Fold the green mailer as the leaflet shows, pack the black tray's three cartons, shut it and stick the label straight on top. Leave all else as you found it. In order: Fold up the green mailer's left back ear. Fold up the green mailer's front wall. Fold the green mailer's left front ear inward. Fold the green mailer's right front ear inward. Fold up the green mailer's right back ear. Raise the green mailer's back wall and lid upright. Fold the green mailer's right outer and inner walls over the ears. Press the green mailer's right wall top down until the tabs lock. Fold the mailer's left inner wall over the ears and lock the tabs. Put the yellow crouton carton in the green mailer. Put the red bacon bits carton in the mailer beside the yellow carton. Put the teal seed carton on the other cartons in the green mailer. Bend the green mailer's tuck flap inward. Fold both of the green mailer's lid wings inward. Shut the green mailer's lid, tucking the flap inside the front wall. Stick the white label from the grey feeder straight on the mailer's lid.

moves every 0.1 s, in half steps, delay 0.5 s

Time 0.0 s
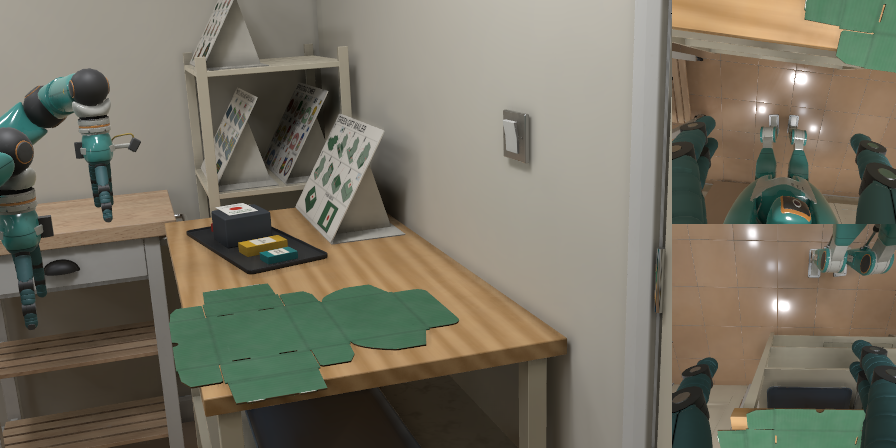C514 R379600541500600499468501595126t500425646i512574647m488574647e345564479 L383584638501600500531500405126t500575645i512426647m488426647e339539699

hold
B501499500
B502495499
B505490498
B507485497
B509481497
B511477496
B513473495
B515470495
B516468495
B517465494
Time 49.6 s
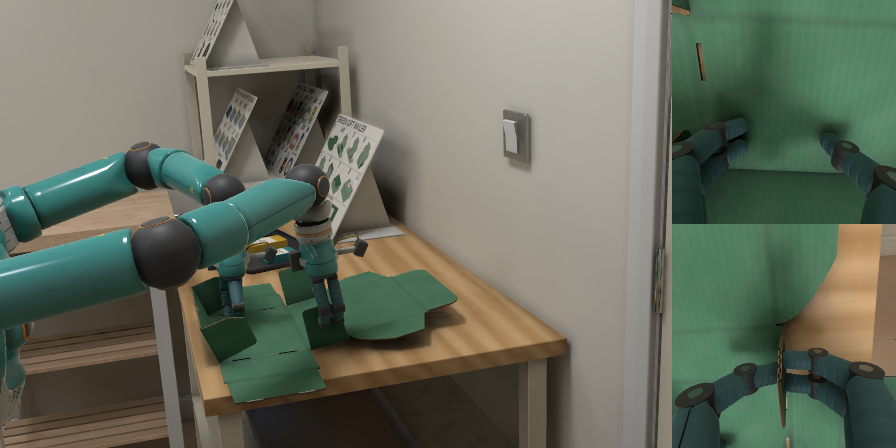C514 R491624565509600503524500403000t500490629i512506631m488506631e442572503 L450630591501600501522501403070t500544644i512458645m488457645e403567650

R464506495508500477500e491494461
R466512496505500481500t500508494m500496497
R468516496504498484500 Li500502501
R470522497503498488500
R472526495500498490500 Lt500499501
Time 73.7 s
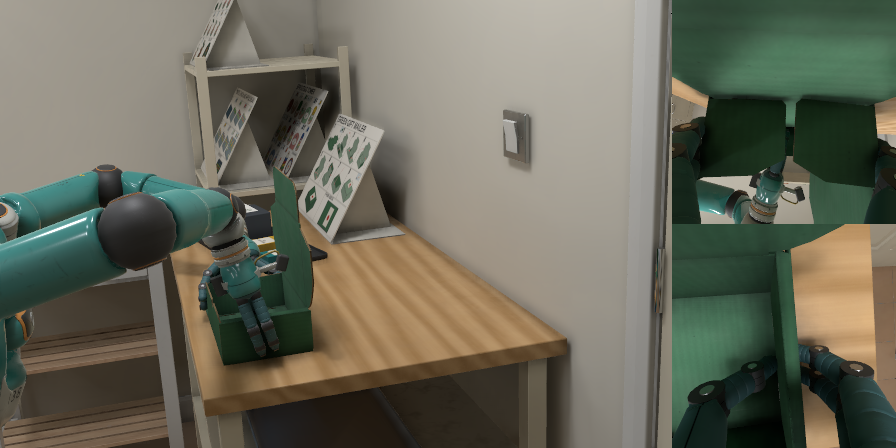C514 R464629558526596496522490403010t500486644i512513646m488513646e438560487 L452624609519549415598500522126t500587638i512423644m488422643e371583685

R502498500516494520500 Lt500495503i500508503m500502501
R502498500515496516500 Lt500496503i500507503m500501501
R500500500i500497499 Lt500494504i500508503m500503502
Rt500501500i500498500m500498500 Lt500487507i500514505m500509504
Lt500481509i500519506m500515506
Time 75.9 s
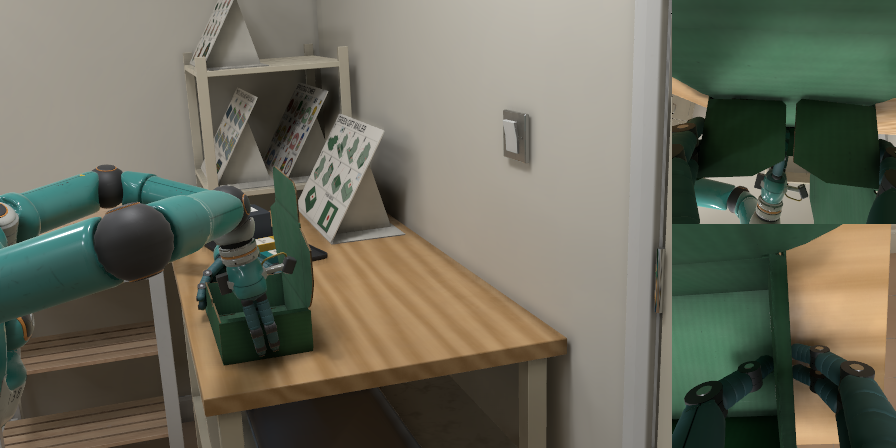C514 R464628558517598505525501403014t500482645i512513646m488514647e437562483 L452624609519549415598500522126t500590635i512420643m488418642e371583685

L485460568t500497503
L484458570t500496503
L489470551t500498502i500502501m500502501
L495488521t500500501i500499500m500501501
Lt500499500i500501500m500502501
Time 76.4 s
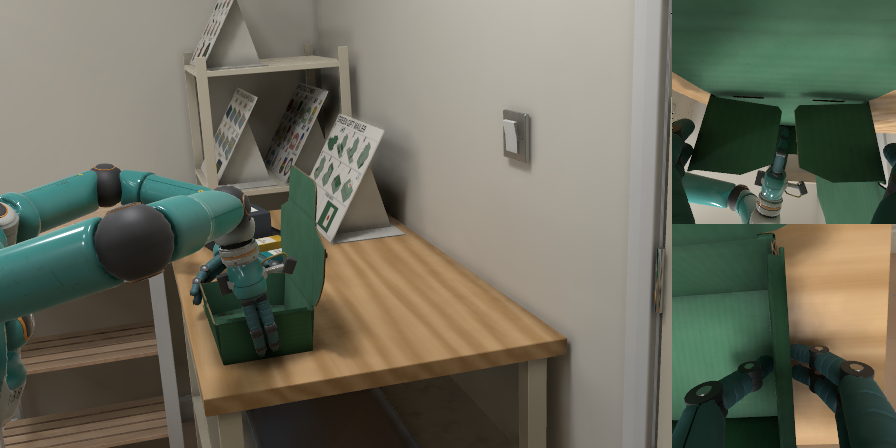C514 R464629558517598505525501403014t500482645i512513646m488513647e437562483 L451622612519549415598500522126t500596631i512412637m488409635e370583685

Lt500498501i500499499m500499500
Lm500499500
Lt500498502i500500501m500501500
Lt500494505i500505504m500506504
Lt500489508i500510507m500511507
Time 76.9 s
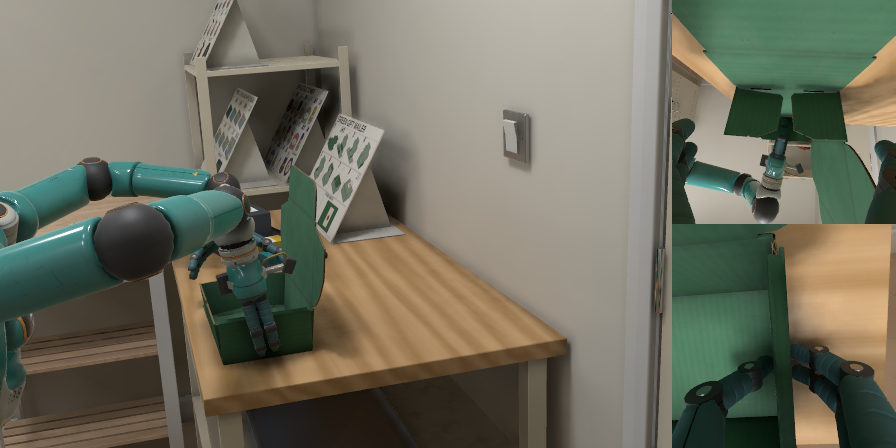C514 R464629558517598505525501403014t500482645i512513646m488513647e437562483 L448615624519549415598500522126t500592634i512412638m488411637e363579688

Lt500487508i500513508m500513508
Lt500490506i500510506m500510506
Rm500497499
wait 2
L470470513513516481500t500498500i500502500m500503500
L443438523527530459500t500490500i500511500m500511500
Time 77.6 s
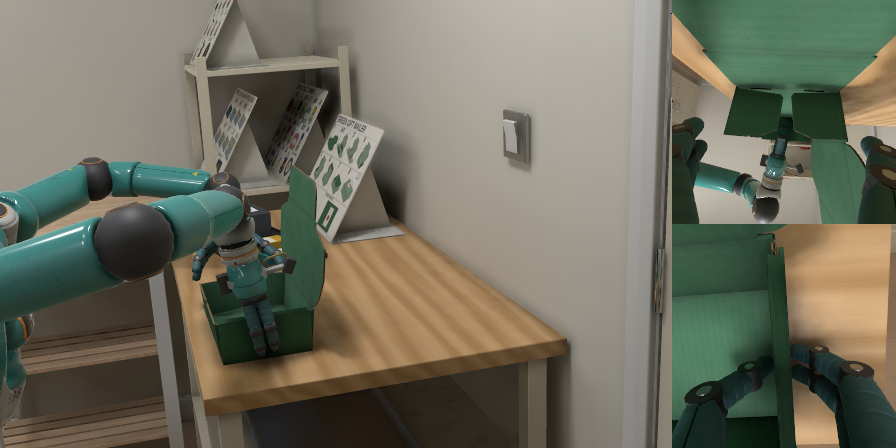C514 R464629558517598505525501403014t500482645i512513646m488513647e437562483 L448615624519549415598500522126t500581642i512420643m488420643e363579688

L440432516533536451500t500488500i500512500m500512500
L453444499535536451500t500490500i500511500m500512500
L471454474534536453500t500493500i500504500m500505500
L484460451532538452500t500497500i500500499m500501500
L494464424532538452500t500500501i500504501m500504501e524474487
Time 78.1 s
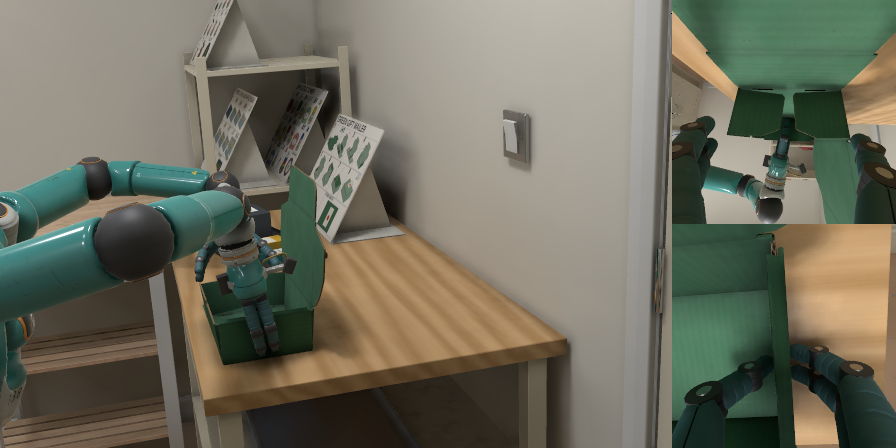C514 R464629558517598505525501403013t500482645i512512646m488513646e437562483 L446613625518552416598494517126t500575646i512426647m488427646e361578689

L505466406532536452500t500502499i500503500m500502500
L512472394532536452500t500499499m500502500
L516478393532534452500t500489501i500509501m500509501
L519484400532534452500t500497500i500501500m500502500
L523492409532536452500t500501499i500498499m500497499
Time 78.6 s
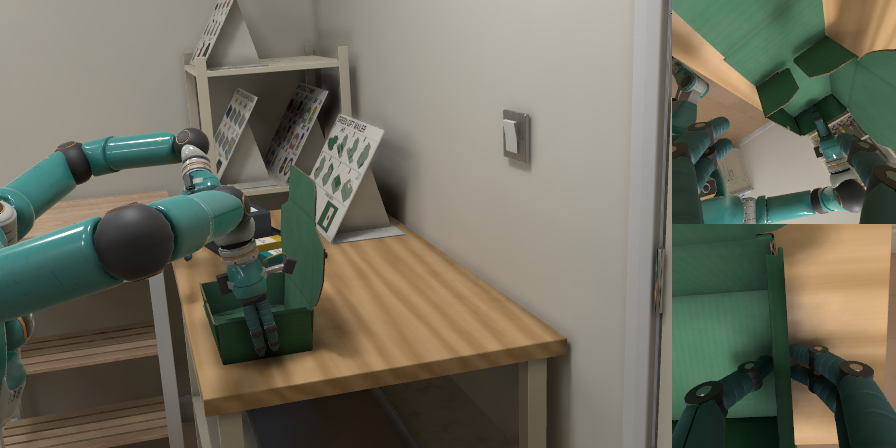C514 R464629558517598505525501403013t500482645i512512646m488513646e437562483 L435599624519567428587454481104t500561646i512439647m488441647e353570690

L529508419533536451500t500504499i500496499m500495499
L534524428533536451500e556488458
L541540436532536452500
L548554440532536452500
L557570446531536450500
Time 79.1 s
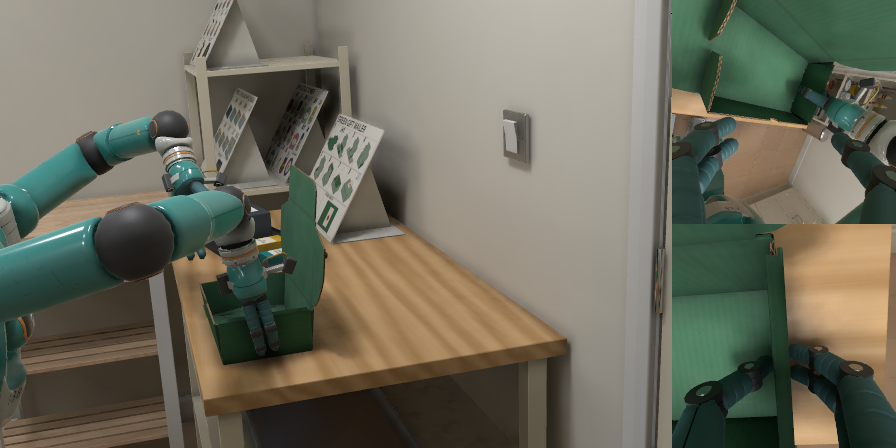C514 R464629558517598505525501403013t500482645i512512646m488512646e437562483 L438591595531577444542436436091t500555647i512446647m488447647e370564682

L557574452530532454500
L536550472517520471500
hold
Ri500499500m500499499 L501502502500500498500
hold
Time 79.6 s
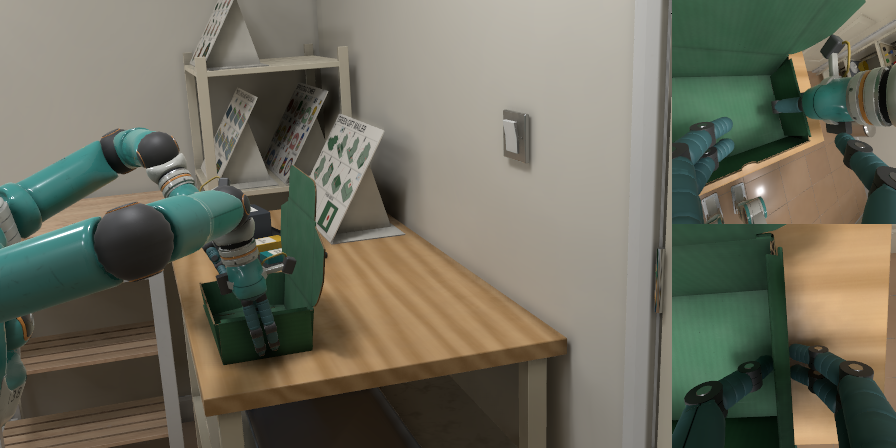C514 R464629558517598505525501403013t500482645i512512646m488512646e437562483 L449599576549574454488454412099t500559646i512443647m488443647e387563670

L500504502
L495518503
Rt500502500 L489532503
L489536503
L495530505e499512504
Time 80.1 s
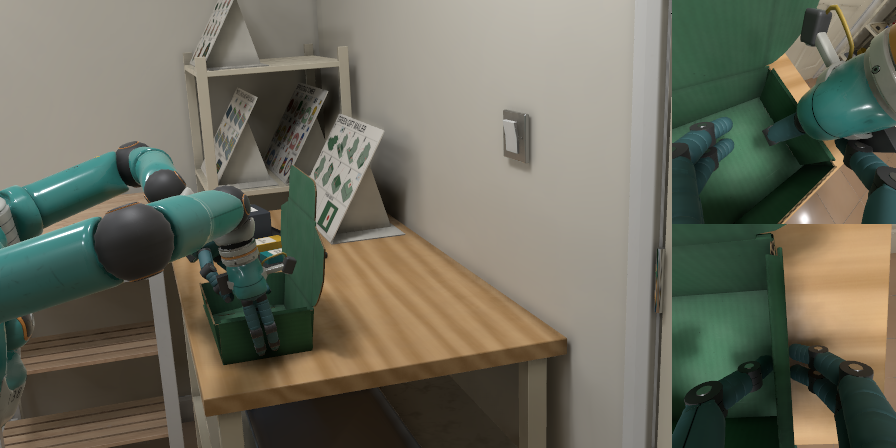C514 R464629558517598505525501403013t500482645i512512646m488512646e437562483 L457609569558569456465472411099t500559646i512443647m488443647e394569664

L499528506e496506507
Rt500502499 L499524504500502500500e500510502
Rm500498500 L500528506
L502532507t500495501
L504532507t500492501
